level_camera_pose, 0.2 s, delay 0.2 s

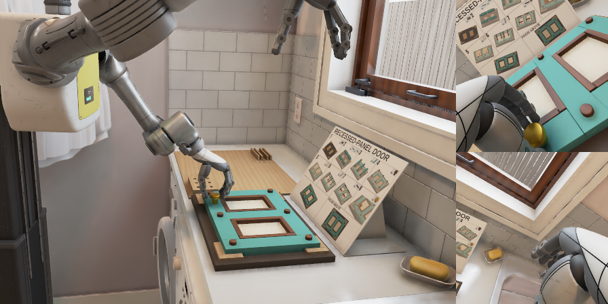R 156 32 838, 0 100 0, 100 0 -5, 104, tips 9 -10 133, 25 112 135, 7 113 135, -11 113 131. L -19 482 1183, 0 100 0, -98 0 -22, 35, tips 14 -25 135, 25 -76 135, 6 -76 135, -12 -77 132. Base. Camera 560, 1 28 96, 100 -5 0
R539508460500600500600500495104t500500500i500500500m500500500r500500500 L495620546500600500402500478035t500500500i500500500m500500500r500500500 B500500500

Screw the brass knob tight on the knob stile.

L495620546500600500402500479024t501494500i500505500m500505500r500506500
